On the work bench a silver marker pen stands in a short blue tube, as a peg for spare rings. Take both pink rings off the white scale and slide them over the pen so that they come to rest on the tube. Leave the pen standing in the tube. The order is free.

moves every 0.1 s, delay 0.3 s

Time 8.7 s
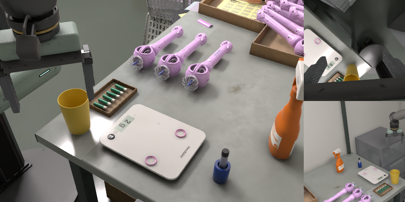C540 R458590354499600498404498471110e390501407

hold
R504500502499499500500
R512500504499497499500
R522502508497495497500
R531505511495492496500
R537509514494489495500
R538513513494487494500
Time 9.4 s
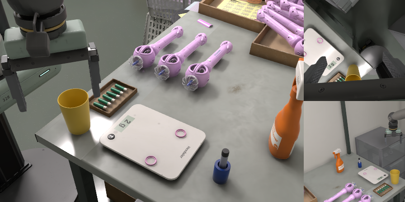C540 R462590356500600496405499468110e391502407

R535517512493486494500
R532521510492486494460
R527525509492486493460
R524528507493486493460
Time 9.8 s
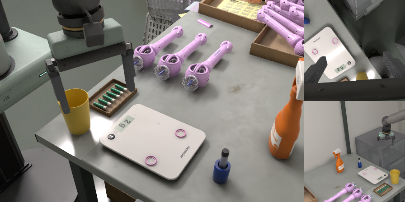C540 R478595361509599488412503452110e395503405

R521531506493486494475
R518533505492487494500
R516535505492487493500
R514539505493486493500
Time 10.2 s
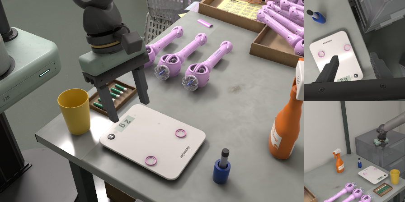C540 R490607365522595480425504434048e401505401

R511539504494487494500
R509535503494490495500
R507531502495493496500e534507516
R504526502498496498500e530507515
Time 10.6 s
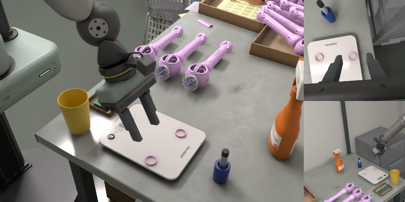C540 R496624367536590476441502419046e409509398

R501522501499498500500e518509501
R501518500499499500500
R501514499
R501508499
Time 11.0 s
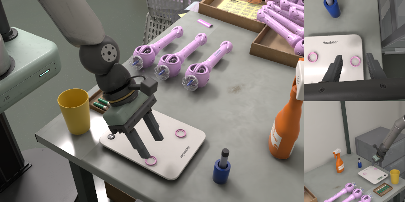C540 R499637368542587475449500414046e423513403

hold
R501500500
hold
R500500500
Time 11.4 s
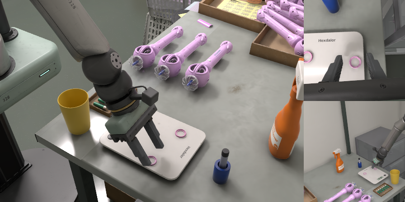C540 R499642368543587475450500414046e424517397

R500502500
R500504499
R501506499
R501508500
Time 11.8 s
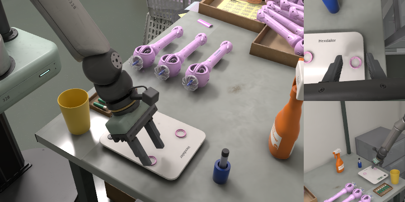C540 R500642368543587475450500414046e424517396

R501507500
R500505499
R500503500
hold
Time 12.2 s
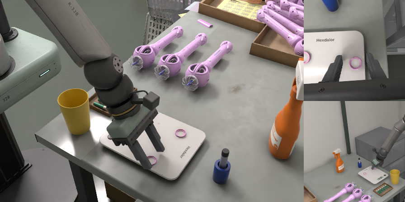C540 R500645368543587475450500414046e425519393

R500501500
hold
R500500500500500500476
hold
hold
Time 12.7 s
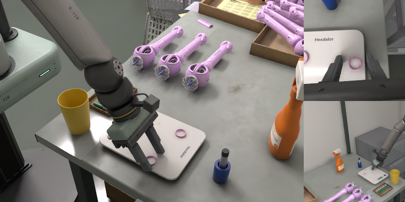C540 R500647368543587475450500414046e425520391

hold
hold
hold
R501494499
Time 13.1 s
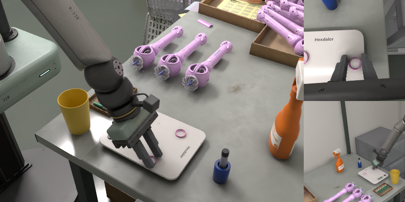C540 R500647368543587475450500414026e425520391

R503487499
R506484499
R508484498
R509483498
R511482498500499500500
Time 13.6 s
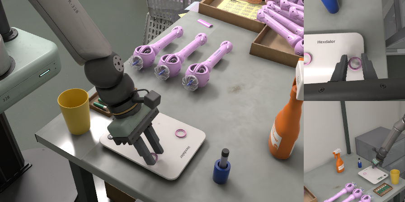C540 R501643368543587475450500414026e425518395

R520478494500498499500
R531473494500497499500
R538474492500497499500
R541480491500497499500
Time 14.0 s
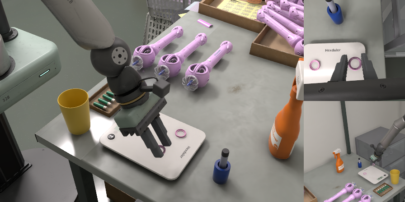C540 R506635367543587475450500413026e424516398

R541487492499497499500
R538493491
R533498493499499499500
R526502495
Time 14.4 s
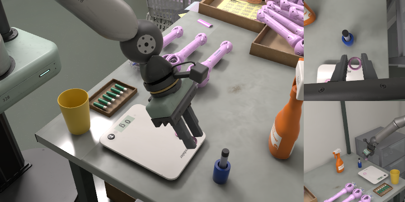C540 R523625363545586477454500411026e422521388

R518503496
R511503497
R505502499
hold
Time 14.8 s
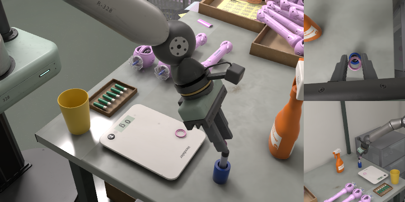C540 R536624361546586477456500410026e430529383

hold
R500501499
R500503498
R500504499
R500504500
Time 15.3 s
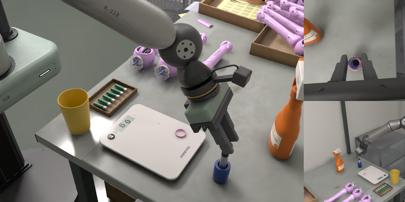C540 R538625360546585477456500410026e432532383

R500505500
R500506500
R500508500
R500511500
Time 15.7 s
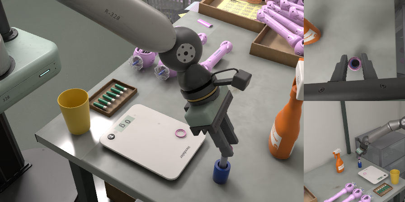C540 R538627360546585477456500410026e432532383

R500514500
R500516500
R500515500
R500514500
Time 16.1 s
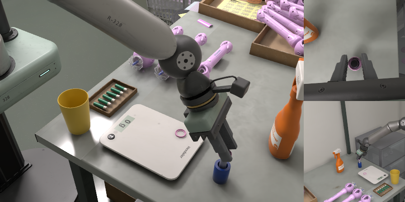C540 R538631359546586477456500410026e434534382

R501511501
R500507500
R500503499
R500501500500500500520
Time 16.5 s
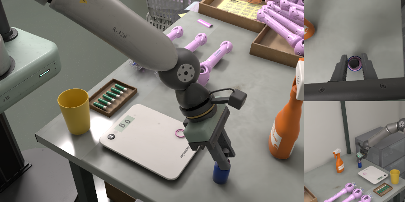C540 R538638360546585477456500410026e436536383

hold
R500500500
hold
hold
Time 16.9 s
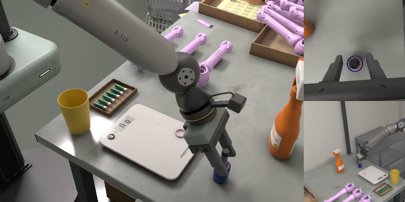C540 R538639360546586477456500410046e437537383

hold
R494497503
R488494508
R482492517
R478492525500499500500
R476495534501496500500
R476500538501494501500
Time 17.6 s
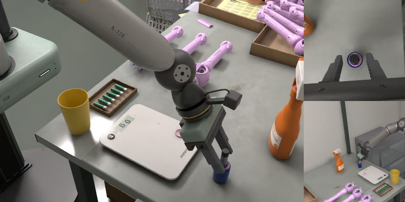C540 R536638361547585477456500410046e436534384

R479506538501494502500
R483511536500495502500
R487514528500496501500
R490514522500497500500
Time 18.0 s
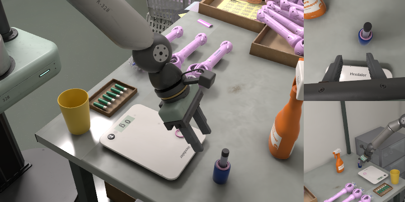C540 R525636375548586480460500408046e432523394

R493512513500498500500e510499517
R496509508e505502504
R497506501
hold
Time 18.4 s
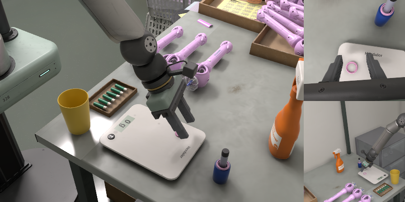C540 R519641388548586483466500406046e436519406

hold
hold
R500503500
R501506499
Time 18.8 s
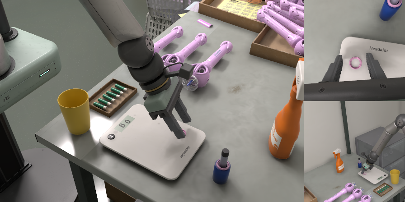C540 R518643390548586483467500406046e437520407

R501507499
R500506500
R500504500
hold
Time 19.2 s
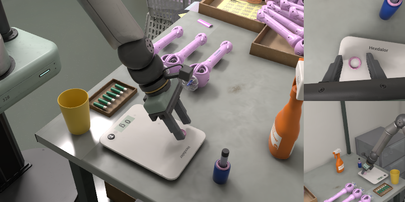C540 R518645390548586483467500406046e437521406

hold
R500500499500500500477
hold
hold
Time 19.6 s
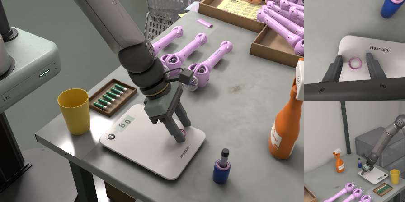C540 R518647390548586483467500406046e438522403

hold
hold
R500500500500500500496
hold
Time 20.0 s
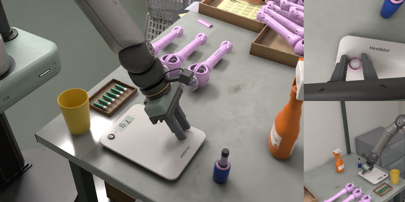C540 R518647390548586483467500406027e438522403

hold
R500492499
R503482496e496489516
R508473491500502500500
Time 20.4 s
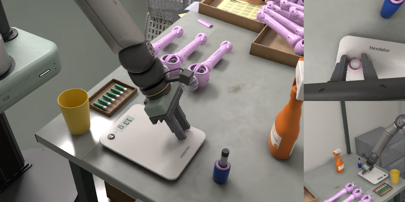C540 R518647390548586483467500406027e438522403

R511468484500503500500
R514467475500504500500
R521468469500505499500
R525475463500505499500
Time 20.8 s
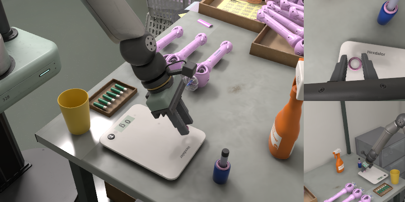C540 R520639388548586482466500406027e435519405

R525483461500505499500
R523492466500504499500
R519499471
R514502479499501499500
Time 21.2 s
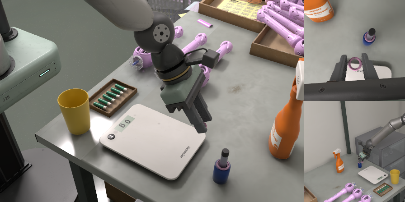C540 R529626374547586479459500409028e428522392

R509503487
R505502494
hold
hold
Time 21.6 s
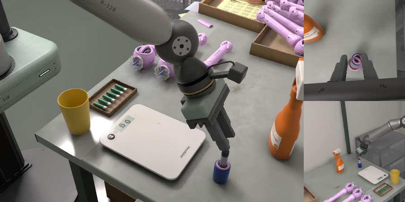C540 R537624361546586477456500410027e431530384

hold
hold
R500502500
R500504500
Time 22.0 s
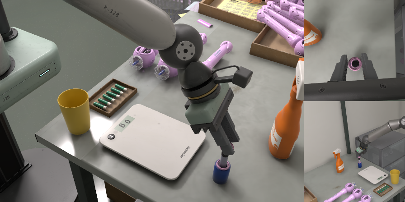C540 R539625360547585477455500410027e432531384

R500504500
R500504501
R500505500
R500506500
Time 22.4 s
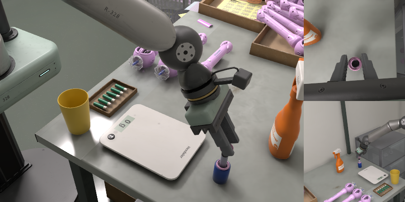C540 R539626359547585477455500410027e433532384

R500508500
R500510500
R500512500
R500514500
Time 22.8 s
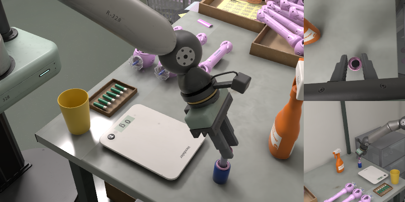C540 R539628360547585477456500410027e434532384

R500515500
R500513500
R500509500
R500506500
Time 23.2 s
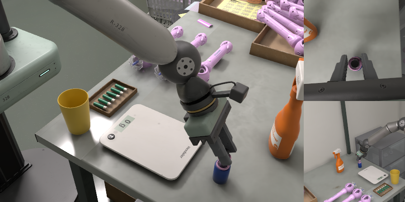C540 R539634360547585477456500410027e436534384

R500504500
R500502500500500500519
hold
hold
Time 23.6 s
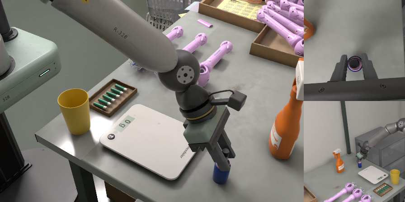C540 R538638360547585477455500410027e437536384

hold
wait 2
R496493502
R492486504
R487477507
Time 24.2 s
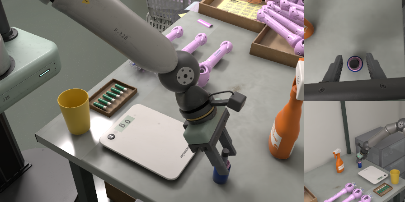C540 R538638360547585477455500410046e438536384

R482471509
R478468511
R477470512
R480474510
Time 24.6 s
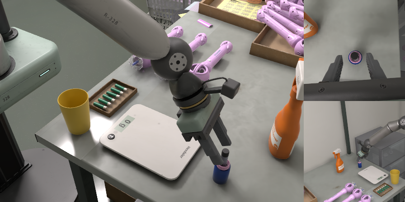C540 R534630362547585477456500410046e434531385

R483479508
R488486506
R493491504
R497497501
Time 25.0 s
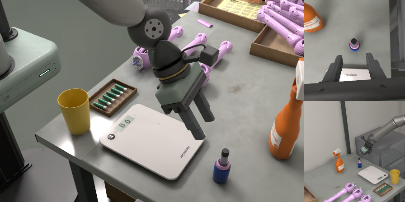C540 R525618367547585477456500410046e423519390

R499499500
R500500500
hold
hold
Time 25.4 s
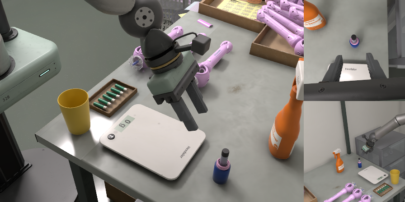C540 R522614368547585477455500410046e418516392

hold
hold
hold
hold
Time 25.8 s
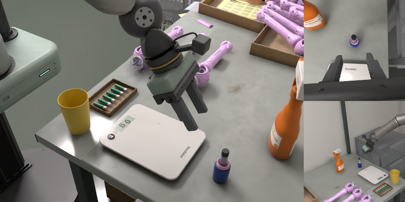C540 R522614368547585477455500410046e418516392

hold
hold
hold
hold
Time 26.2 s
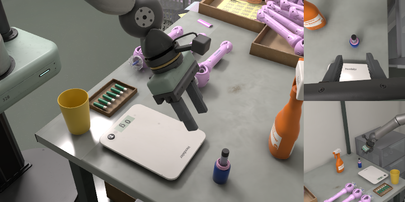C540 R522614368547585477455500410046e418516392

done
